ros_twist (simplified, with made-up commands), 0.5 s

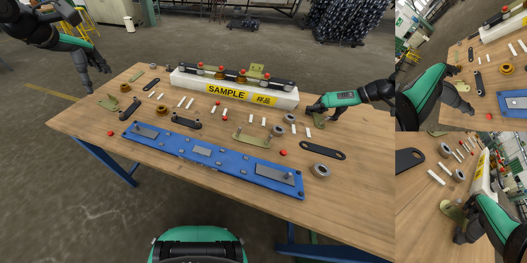R 564 -504 -2, 14 -5 -99, 38 93 1, 29, tips 16 17 107, 16 78 107, 6 43 74, -10 40 66, -22 39 60. L 549 308 180, 1 1 -100, -100 0 -1, 96, tips 15 12 123, 21 -106 124, 4 -106 125, -13 -107 122, -28 -104 102. Base. Head 0 40. Camera 162 0 391, 64 0 -77, 0 -100 0

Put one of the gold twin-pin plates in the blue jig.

right_twist: {linear: {x: -0.001, y: -0.001, z: -0.006}, angular: {x: -0.01, y: 0.01, z: 0.01}}
right_gripper: {position: 0.029}
right_thumb: {thumb_x: 0.000, thumb_y: 0.000, thumb_z: 0.000}
right_index: {index_x: 0.000, index_y: 0.000, index_z: 0.000}
right_middle: {middle_x: 0.000, middle_y: 0.000, middle_z: 0.000}
right_ring: {ring_x: 0.000, ring_y: 0.000, ring_z: 0.000}
right_little: {little_x: 0.000, little_y: 0.000, little_z: 0.000}
left_twist: {linear: {x: 0.000, y: 0.000, z: 0.000}, angular: {x: 0.00, y: 0.00, z: 0.00}}
left_gripper: {position: 0.096}
left_thumb: {thumb_x: 0.000, thumb_y: 0.000, thumb_z: 0.000}
left_index: {index_x: 0.000, index_y: 0.000, index_z: 0.000}
left_middle: {middle_x: 0.000, middle_y: 0.000, middle_z: 0.000}
left_ring: {ring_x: 0.000, ring_y: 0.000, ring_z: 0.000}
left_little: {little_x: 0.000, little_y: 0.000, little_z: 0.000}
cmd_vel: {linear: {x: 0.000, y: 0.000}, angular: {z: 0.000}}
head: {pan: 0.00, tilt: 0.00}
